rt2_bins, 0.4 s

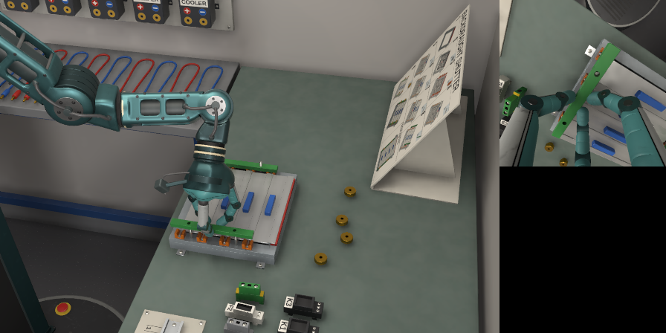R 523 124 76, 1 -6 -100, -17 98 -6, 18, tips 0 -21 152, 14 8 150, -14 8 150. Base. Camera 994 -666 1022, -33 68 -66, 91 40 -4

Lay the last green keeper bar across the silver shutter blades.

0 129 128 125 128 128 128 249 128 128 128 128 128 128 128 128 128 128 128 128
